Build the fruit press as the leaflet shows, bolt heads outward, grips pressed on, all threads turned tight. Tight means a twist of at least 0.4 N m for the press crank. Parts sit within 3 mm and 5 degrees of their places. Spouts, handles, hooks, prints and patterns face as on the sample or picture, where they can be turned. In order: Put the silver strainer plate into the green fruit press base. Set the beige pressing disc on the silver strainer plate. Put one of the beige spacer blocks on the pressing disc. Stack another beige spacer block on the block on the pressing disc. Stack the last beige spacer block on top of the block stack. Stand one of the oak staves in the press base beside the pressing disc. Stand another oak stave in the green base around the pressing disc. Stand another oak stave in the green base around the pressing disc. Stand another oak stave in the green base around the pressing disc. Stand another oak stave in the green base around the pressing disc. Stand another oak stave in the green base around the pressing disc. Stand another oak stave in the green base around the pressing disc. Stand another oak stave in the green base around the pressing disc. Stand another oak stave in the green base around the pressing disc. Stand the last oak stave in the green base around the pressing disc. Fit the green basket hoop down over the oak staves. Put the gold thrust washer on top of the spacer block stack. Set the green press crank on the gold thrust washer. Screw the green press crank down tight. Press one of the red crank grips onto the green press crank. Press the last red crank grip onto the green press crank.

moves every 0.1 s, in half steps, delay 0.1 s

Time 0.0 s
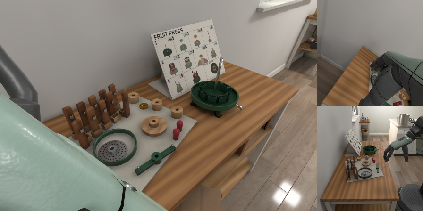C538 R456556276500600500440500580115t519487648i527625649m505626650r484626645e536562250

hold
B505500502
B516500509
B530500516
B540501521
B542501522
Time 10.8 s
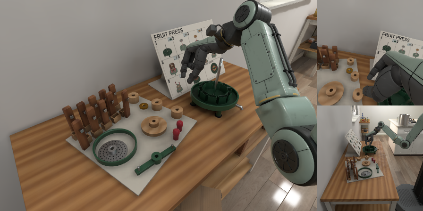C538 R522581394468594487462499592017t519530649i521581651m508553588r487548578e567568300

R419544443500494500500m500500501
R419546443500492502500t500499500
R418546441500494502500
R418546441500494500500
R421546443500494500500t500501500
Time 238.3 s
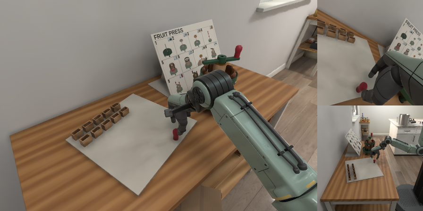C538 R514611364499600504471496595024t519526649i520585650m508553590r487548579e571575262

R500508498498498500500
R502516498t501502500i500498500
R502526500t500505500i500494500
R500530500
R500522500t500504500i500494500
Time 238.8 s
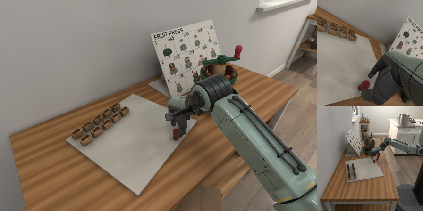C538 R514615364499600503470497595020t519529649i520582650m508553590r487548579e571575262

R500512500t500504500i500494500
R500506500i501494500
Rt500504500i501494500
Rt500504500i501494500
Rt500503499i500496499
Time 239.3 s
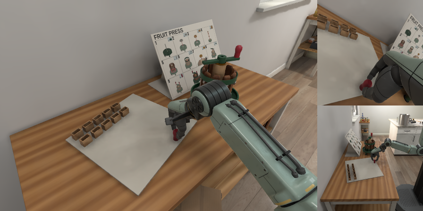C538 R514618364499600503470497595012t519533649i521575651m508553590r487548579e571575261

Rt501510497i501490496m500500497r500500498
Rt502517495i503484494m500499496r500500496
Rt502518495i503483494
Rt502518495m500500496r500500496
R500498500m500500496r500500497
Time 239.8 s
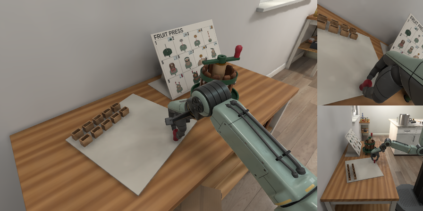C538 R514618364499600503470497595009t519534648i522573650m508552586r487548576e571575261

R500488500m500500496r500500497
R502474502m500500496r500501497
R510450516
R520428535500502500500m500500496r500501497
R526416548500504500500
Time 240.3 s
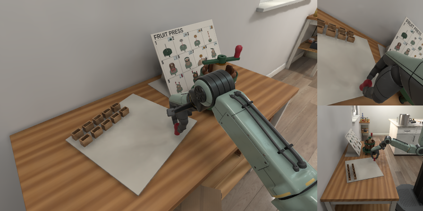C538 R516609366499600503470497595009t519534648i521573650m508552580r487549571e570575263

R528410554500504500500m500500497r500501497
R530410555500504498500
R532410555500504498500t503517496m500501498r500501498
R532412557500506500500
R533414561502506500500
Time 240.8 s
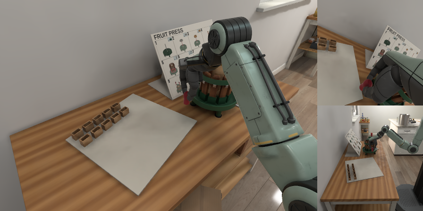C538 R524585381499600503474496596010t519534648i521573650m508553576r487551568e564573280

R533416562502506498500
R536418564500506498500
R539424569500506500500
R542432573500506500500
R544444575
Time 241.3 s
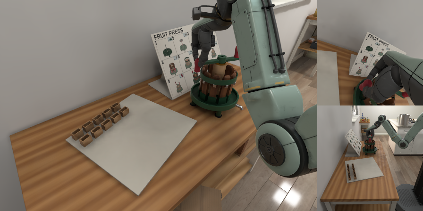C538 R534563399499600504479496598010t520534648i521573650m508553576r487551567e560566304

R541462571500504500500
R538488564502504500500
R531506551502504500500
R518510527
hold
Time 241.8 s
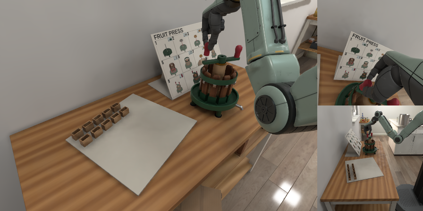C538 R545557416499600503483497598010t520534648i521573650m508553576r487551567e563557320

hold
R498500498
hold
hold
R498504502498500498500
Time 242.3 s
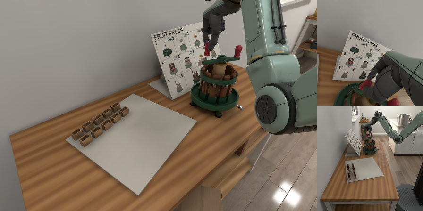C538 R545558416499600504483496598010t520534648i521573650m508553576r487551567e563557320

R499506504
R499506504498500498500
R500508502
R500512500t503518495i502484495m500501500r500501500
R500516500
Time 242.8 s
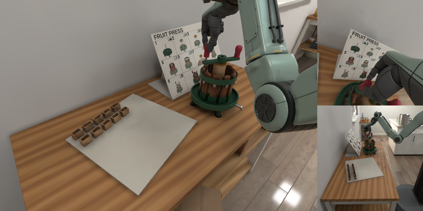C538 R545560417500600502483498598010t520534648i521573650m508553576r487551567e563557321

R500518500
R500520500
hold
R500504500
hold
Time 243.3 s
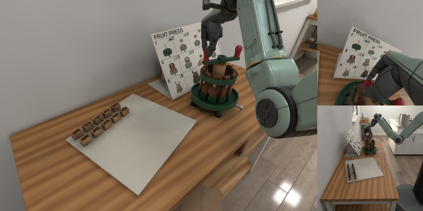C538 R545563417500600502483498598010t520534648i521573650m508554576r487552567e563558318

hold
R500508500t504521494i503480493
R500518500t505533487i506469486m500500501r500500501
R500532500t506537485i507465484
R498544500t506538484i507464483
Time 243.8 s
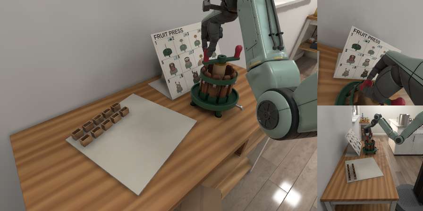C538 R545564417500600503483497598009t520535648i521573650m508554576r487552568e563558318

R498546502t504537485m500500499
Ri507463482r500500499
hold
hold
R498520502
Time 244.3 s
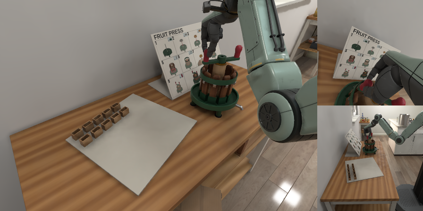C538 R545564417500600504483496598009t519535648i522572650m508554575r487552567e564559317

R498498502
R498496502
hold
Ri506465483
hold
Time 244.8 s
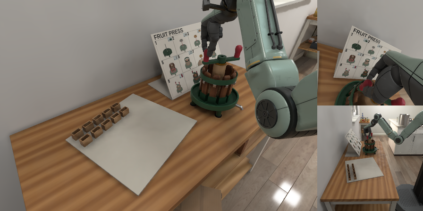C538 R545564417500600502483498599009t519534648i522572650m508554575r487552567e563558318

Rt503530490i504473488
R500496500t501510498i501490497
Rt499500500i499500500
Rt499499500i494501500
R500496500i498501500
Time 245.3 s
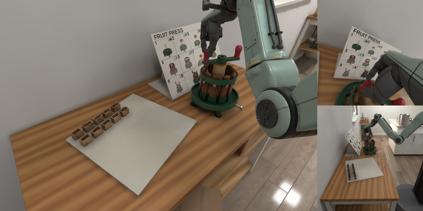C538 R544564417500600502483498598012t518532649i523573650m508554575r487552567e563558318

Rt501500499i499501499
Rt501498499i499503499
Rt501495499i498509499m500499504r500499503
Rt501494500i498510500m500498508r500499506
Rt501497501m500498509r500499507
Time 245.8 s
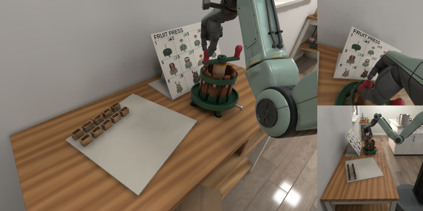C538 R544563417500600502483498598018t519529648i521579649m508553577r487551569e563558318

R500496500t500500501m500499508r500499507
R500490500m500500503r500499506
R500478500m500500503r500498505
R500468498t500501500m499500503
R503454483t500496500i499504500
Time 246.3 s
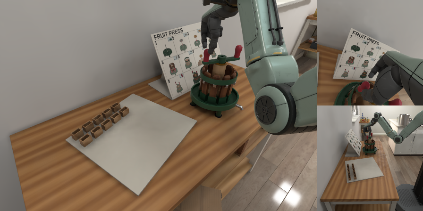C538 R544560417500600502483498598021t519528649i520584650m508552587r487549579e563557320

R508436460t500492500i499508500m500501502
R512430440t500489500i500510500m500501501
R512436430
R509454445
R505480474
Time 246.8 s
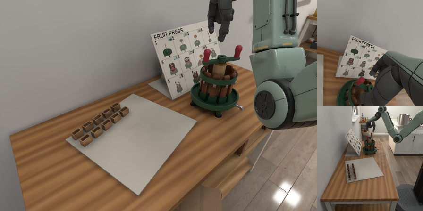C538 R547543404500600503483497598037t519517649i520595650m508552589r487548579e563556322

hold
hold
hold
hold
hold
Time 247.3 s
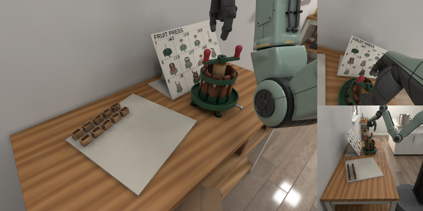C538 R547542402500600502483498598038t519517649i520595650m508552589r487548579e563555322

hold
hold
hold
hold
hold
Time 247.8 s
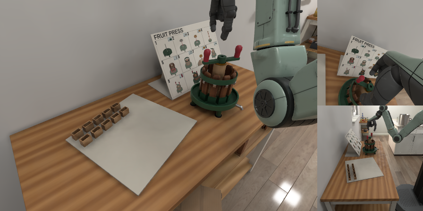C538 R547542402500600502483498598038t519517649i520595650m508552589r487548579e563555322

hold
hold
hold
hold
hold
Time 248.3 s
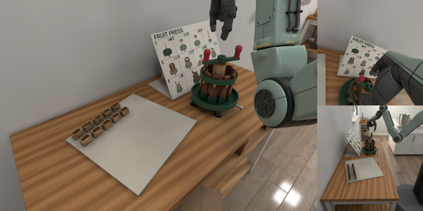C538 R547542402500600502483498598038t519517649i520595650m508552589r487548579e563555322

done
